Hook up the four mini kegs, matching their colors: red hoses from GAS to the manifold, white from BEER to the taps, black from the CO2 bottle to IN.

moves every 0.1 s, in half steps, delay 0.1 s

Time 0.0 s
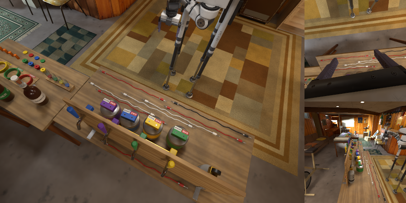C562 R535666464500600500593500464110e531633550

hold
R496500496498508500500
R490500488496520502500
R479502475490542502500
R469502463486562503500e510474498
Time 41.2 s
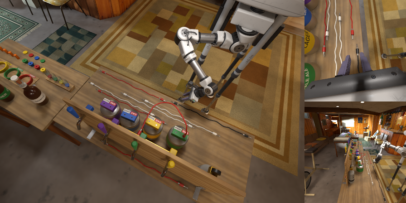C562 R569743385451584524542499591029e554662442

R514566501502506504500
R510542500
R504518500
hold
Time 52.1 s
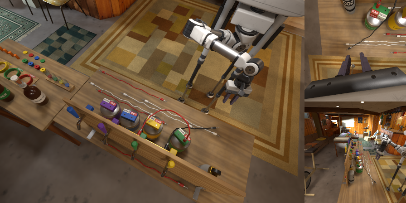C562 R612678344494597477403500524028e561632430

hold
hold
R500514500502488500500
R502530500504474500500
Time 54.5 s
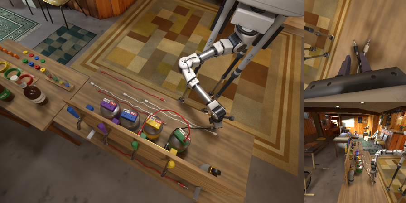C562 R625752338534594502506500400028e563689417

hold
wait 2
R502514500502502498500
R506530500502502494500
R510552500500502490500
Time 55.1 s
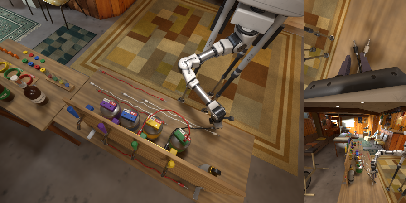C562 R626754338535593502505500400028e564691417

R512560498500504490500
R514558501500502492500
R512548500500502496500
R510540500
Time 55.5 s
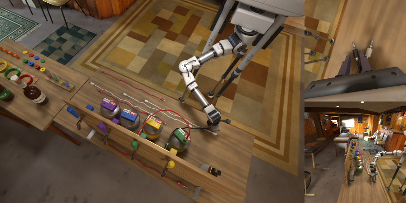C562 R628765338541591502504500400028e566698418

R510532500
R508524500
R504516500
hold
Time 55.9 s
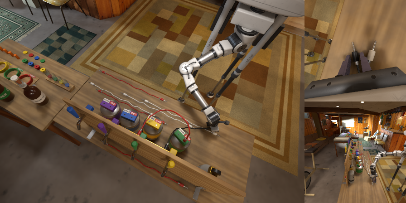C562 R630770338541591502503500400028e567700417

R500504500500500500472
hold
hold
hold
hold
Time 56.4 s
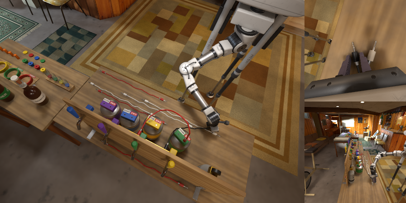C562 R630770338541591502503500400020e567700417

hold
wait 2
R500480500
R498452500500502500500
R496412498502514504500e482462503
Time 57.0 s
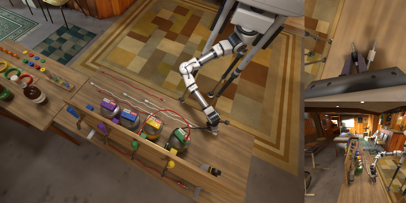C562 R630768338541591502503500400016e567700417

R496384496504528508500e478446501
R496368494505548514500e476432497
R494366492505564518500e476422495
R491368486503574520500e482420487
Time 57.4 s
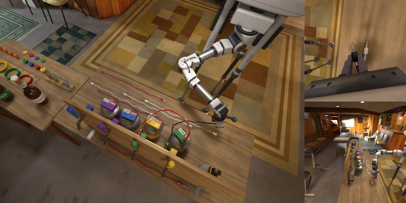C562 R629745338534594495480502402016e563690418

R485370477499576516500
R481372467497578514500
R476376461494578512500
R472380451490578510500
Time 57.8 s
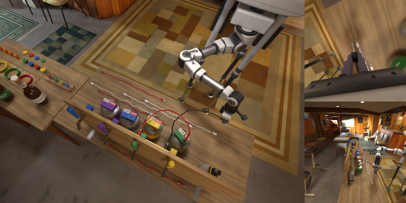C562 R626719333516597482433497426016e560673415

R466390441486578505500
R461406428484578503500
R455426418480576501500
R448448404476574499500
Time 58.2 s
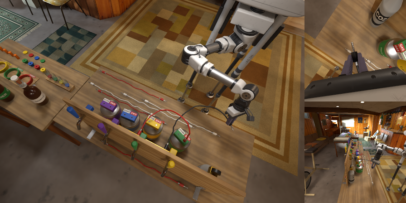C562 R619699321499595468405489471016e562658409

R442468394474574497500
R437486385470572495500
R435500383468568493500
R438524391470556493500
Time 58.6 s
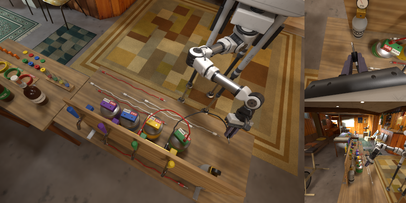C562 R608692299483588456403492522016e567653400

R446544404476542495500
R459562428486522497500
R472568451494508500500
R483556471
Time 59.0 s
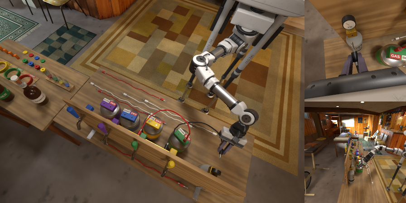C562 R598700282474583450411500546016e572659392

R493538484
R498520494500500500500
hold
hold
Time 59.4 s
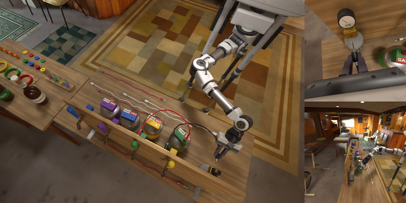C562 R596707278474582450411500546016e573663390

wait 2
R491498486502500500500
R483498473502500498500
R483500473502502498500
R491502482
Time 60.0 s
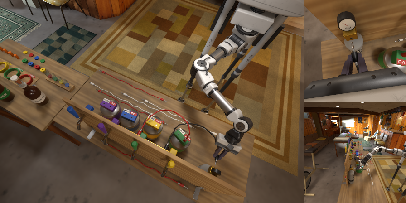C562 R595707276474583450411500546016e574663388

R493500486
R493498486
hold
hold
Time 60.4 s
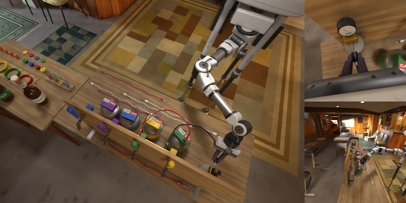C562 R593708273474584452412500547016e577663386

hold
hold
hold
R494496492
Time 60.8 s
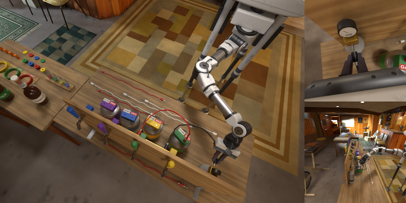C562 R593708272474584452412500547016e577663385

R491496484
R487496477
R481498469494500504500
R477498463
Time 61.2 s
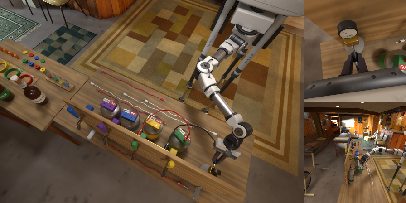C562 R593707271475585453412500547016e578663384

R474500455488500506500
R474504455488500506500
R479506465490500506500
R477506465
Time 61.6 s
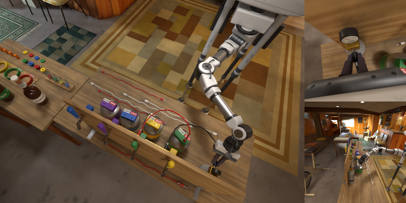C562 R591706268474584452412500547017e580663382

hold
R485506477492500504500
R485506477
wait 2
R483506473
R481506471494500504500
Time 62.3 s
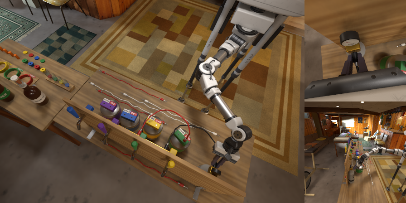C562 R590706267474583451412500547016e580663382

R481506471
R481506473
hold
hold
R490504490496500500500
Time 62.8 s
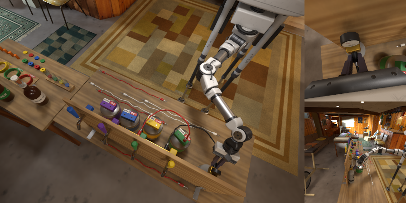C562 R590706266474584452412499547016e581663381

R498504504500500498500
R500504506
R500504506502500500512
hold
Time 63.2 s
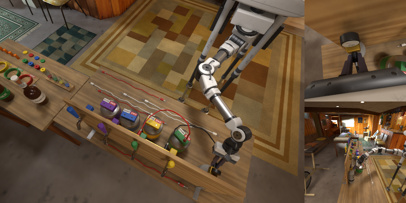C562 R590706266475584451411500546016e580663382

hold
hold
R502498502
R504482504
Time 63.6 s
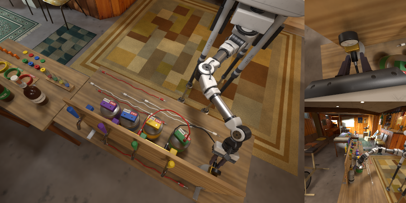C562 R590707267475584452411500546028e580663382

R510462512
R515442531
R524430549502500498500
R533426571504498498500
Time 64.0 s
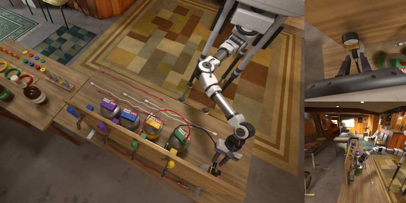C562 R592700270475584452411500546028e578659384

R542432590508494496500
R530442607510494496500e458474560
R507452618510494496500e453484570
R477468621512494496500
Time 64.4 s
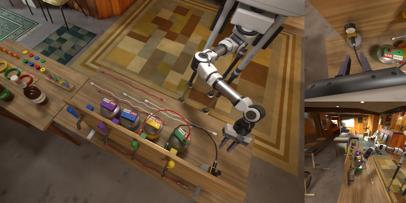C562 R599687287477586455410499544028e572652393

R453480620512492496500
R437490618510492494500
R431494615510494494500
R429496613510494496500
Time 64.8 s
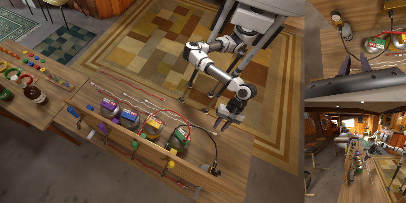C562 R590682313482590460408499539028e559652418

R429496613510494496500
R429496615510494496500
R427496615510494496500
R429496613510492496500e494522608
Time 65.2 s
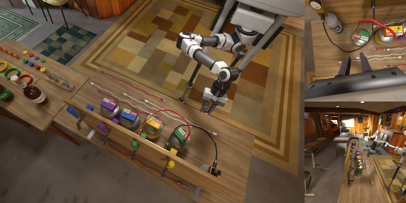C562 R578681333485592465406498535028e555654435

R429496613510492494500e500526606
R429494613510494494500e506524600
R429494613510494496500e512516599
R431496613510494496500e518510599
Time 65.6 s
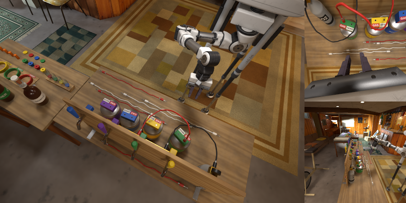C562 R562680359490595471405499530028e555659461

R434496607508494496500e526484601
R442496594506494496500e527478583
R455496574506494496500
R468498551
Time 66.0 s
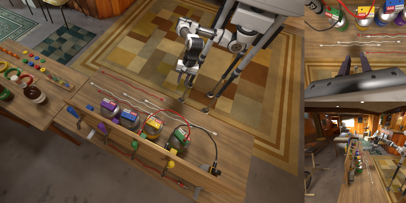C562 R550679377493596474404500526028e559657476

R481498531
R489500516502500500500
hold
hold
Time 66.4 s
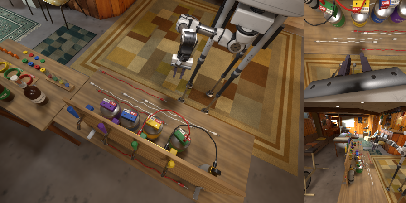C562 R546678385494597476403500524028e561657481

hold
hold
B500499500
B500496500
B501492500
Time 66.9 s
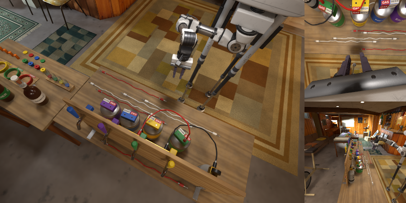C562 R546679385494597477403500525028e561657481

B501487500
B501482500
R500500500 B501477500
B501473500
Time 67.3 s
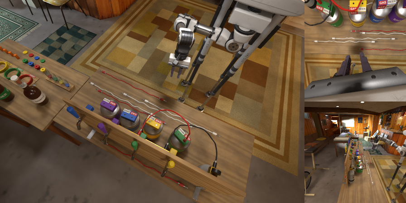C562 R541679386494597477403500525028e557657483

B502470499
B502466499
B502463499
B502460500
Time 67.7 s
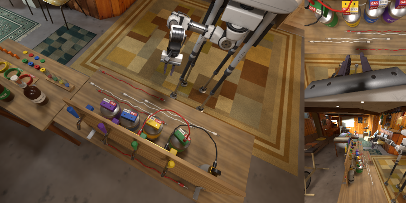C562 R531678391494597477403500525028e546657488

B503458500
B503456500
B503454500
B502453499
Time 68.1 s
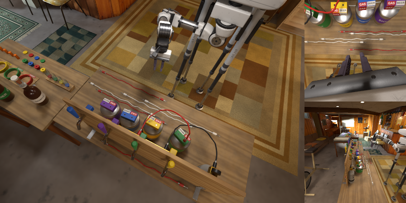C562 R513679399494597477403500525028e527657496

B502452499
B502452499
B503452500
B503453500
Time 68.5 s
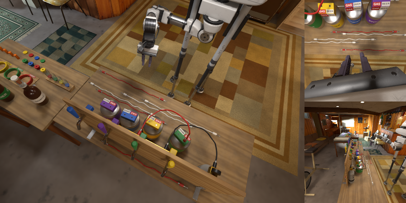C562 R498678407494597477403500525028e514657503

B503455500
B503456499
B502458499
B502461500
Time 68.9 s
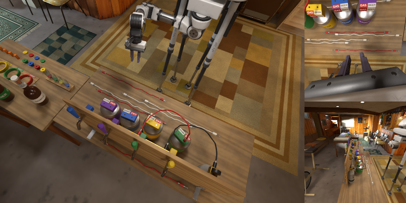C562 R481678414494597477403500525028e497657510

B502464500
B502468500
B502471499
B501475500
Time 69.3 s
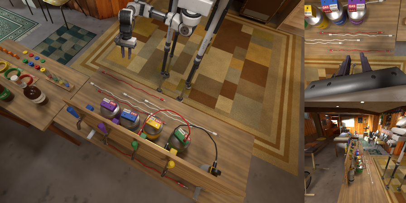C562 R467678420494597477403500525028e483657517

B501479500
B501484500
B501488500
B501493500
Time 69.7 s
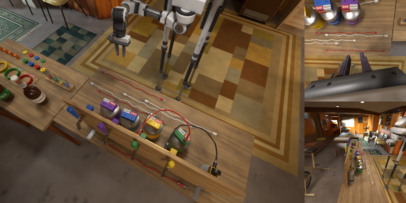C562 R459678424494597477403500525028e474657521

hold
hold
hold
hold
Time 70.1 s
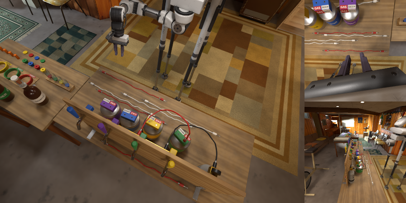C562 R458679425494597477403500525028e474657521

hold
R492514508502512500500
R483530515506526502500
R471554527508548504500
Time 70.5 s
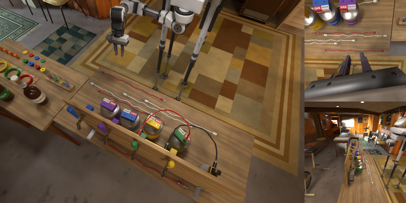C562 R457680426493597478405500530028e474658522

R461572534510564506500
R454584542510574510500
R452586544508576512500
R454584542503576516500
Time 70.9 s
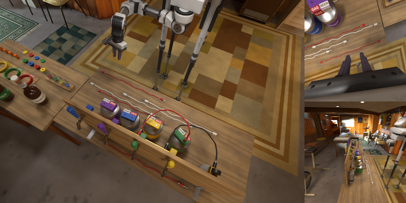C562 R450692432483598488422494563028e475658525

R454582542501576518500
R454582542499576522500
R454584544497576524500
R454584542493574528500e504550504
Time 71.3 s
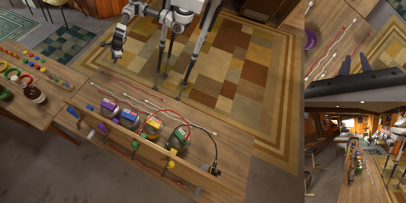C562 R439711441467594505472485595028e477664527

R452584542491572530500e504558500
R450590542489568532500
R448596544489564534500
R448604542489550528500
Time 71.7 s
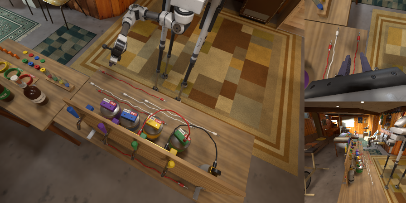C562 R429729450454587518523492597028e478677527

R451606536493534520500
R457596528496516510500
R465580519
R475556513
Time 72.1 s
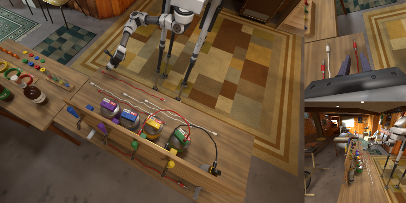C562 R420747456449582525543500590028e479685526

R486534507
R494516504
hold
hold
